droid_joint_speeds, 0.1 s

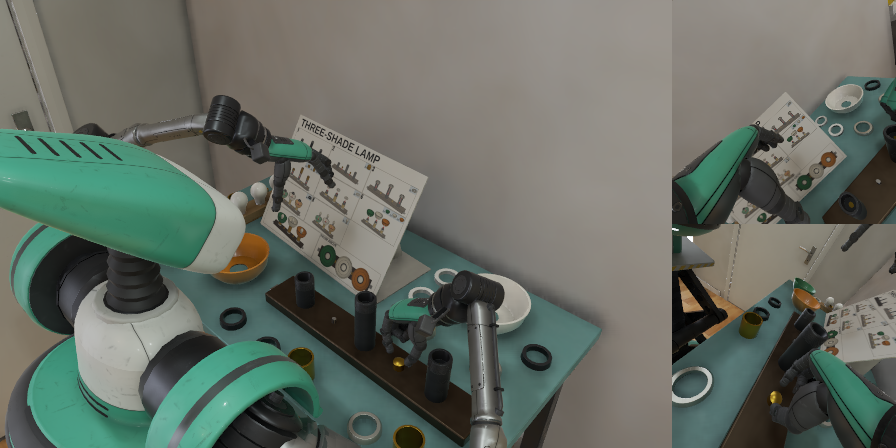R joints 51 48 -35 108 97 -90 -41, 425 -141 65, -13 2 -99, 0 100 2, 15, tips 15 26 124, 15 68 126, 7 43 72, -10 41 64, -21 39 57. L joints 112 62 -71 128 -102 82 -127, 453 135 272, 15 -4 -99, -95 25 -16, 96, tips 15 12 123, 21 -106 124, 4 -106 125, -13 -107 122, -28 -104 102. Torso joints 225. Base. Camera -129 -551 823, 57 59 -57, 71 -70 -1

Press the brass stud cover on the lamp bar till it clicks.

[-0.08, 0.12, 0.06, 0.26, -0.16, 0.18, -0.04, 0.84, 0.000, 0.000, 0.000, 0.000, 0.000, 0.000, -0.010, -0.001, 0.016, 0.000, 0.002, 0.011, 0.000, 0.000, 0.000, 0.00, 0.00, 0.00, -0.01, 0.00, 0.00, -0.01, 0.00, 0.000, 0.000, 0.000, 0.000, 0.000, 0.000, 0.000, 0.000, 0.000, 0.000, 0.000, 0.000, 0.000, 0.000, 0.000, 0.000, 0.000, 0.000, 0.00]
